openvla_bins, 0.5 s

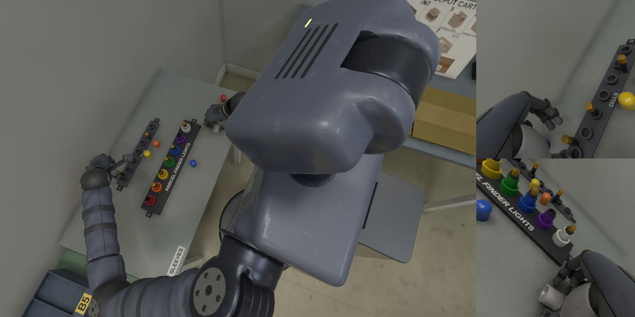R -92 -130 999, -1 33 94, -98 -17 6, 23, tips 15 20 124, 15 74 125, 7 43 73, -10 40 62, -22 39 58. L -448 44 876, -1 34 94, 63 73 -26, 35, tips 15 -21 124, 24 -72 125, 7 -72 126, -10 -40 66, -21 -39 60. Base. Camera 1777, 0 -34 -94

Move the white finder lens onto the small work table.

128 127 128 97 122 130 62 128 128 128 128 128 128 128 129 129 128 128 130 128 127 129 128 128 128 128 128 128 93 128 128 128 128 128 128 128 128 128 128 128 128 128 128 128 128 128 128
